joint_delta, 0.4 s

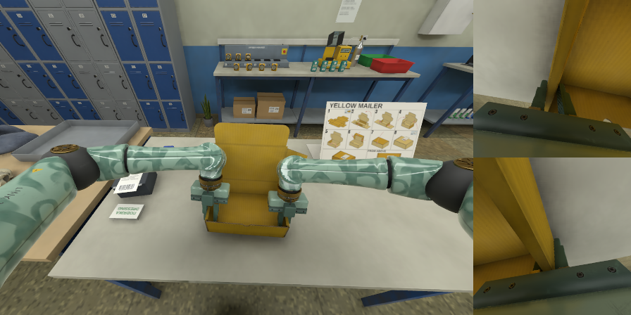R joints 91 27 -109 93 126 -92 91, 417 -125 802, -33 -2 -95, 1 -100 2, 9. L joints 86 28 -97 94 129 -106 99, 413 115 830, -36 3 -93, -2 -100 -2, 20. Torso joints 282. Base. Head 5 43. Camera 167 7 1324, 74 7 -67, 9 -100 0

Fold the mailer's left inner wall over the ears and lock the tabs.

R504504500508498501504498 L505501498506500502504490 T498 B500500500
